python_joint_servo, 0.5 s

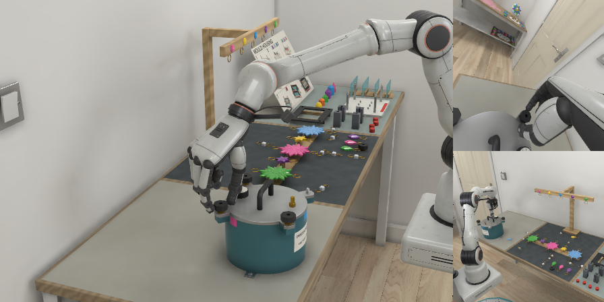R joints -38 20 87 11 48 -52, 543 477 164, 1 0 -100, 43 90 0, 20, tips 21 37 176, 21 96 178, 9 62 105, -14 57 94, -31 55 84. Torso joints 374. Base. Camera -49 1576 790, 43 -82 -37, -89 -45 -3
arm.servo_j([-0.665, 0.345, 1.513, 0.188, 0.844, -0.913])
arm.gripper.move(0.020)
arm.move_thumb(0.021, 0.037, 0.176)
arm.move_index(0.021, 0.096, 0.178)
arm.move_middle(0.009, 0.062, 0.105)
arm.move_ring(-0.014, 0.057, 0.094)
arm.move_little(-0.031, 0.055, 0.084)
torso.move(0.374)
base.move(0.000, 0.000, 0.000)

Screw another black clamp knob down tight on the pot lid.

arm.servo_j([-0.663, 0.348, 1.508, 0.190, 0.853, -0.915])
arm.gripper.move(0.014)
arm.move_thumb(0.021, 0.041, 0.176)
arm.move_index(0.021, 0.091, 0.178)
arm.move_middle(0.009, 0.061, 0.105)
arm.move_ring(-0.014, 0.057, 0.093)
arm.move_little(-0.030, 0.056, 0.084)
